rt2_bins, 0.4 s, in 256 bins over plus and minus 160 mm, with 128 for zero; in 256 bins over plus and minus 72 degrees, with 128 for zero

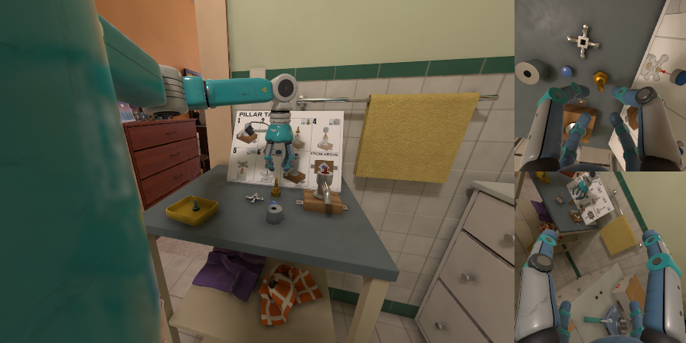R 382 -349 473, 42 82 -40, 91 -41 11, 126, tips 0 -73 123, 72 0 123, 0 72 123, -72 0 123. L 478 453 106, 0 0 -100, -15 99 0, 41, tips 0 27 123, 27 0 123, 0 -27 123, -27 0 123. Head 55 19. Camera 130 76 266, 55 77 -33, 81 -58 0

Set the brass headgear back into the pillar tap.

0 128 128 128 128 128 128 0 128 128 128 128 128 128 128 128 128 128 128 128 127 130 118 128 129 133 171 128 128 128 128 128 128 128 128 128 128 128 128 128 128
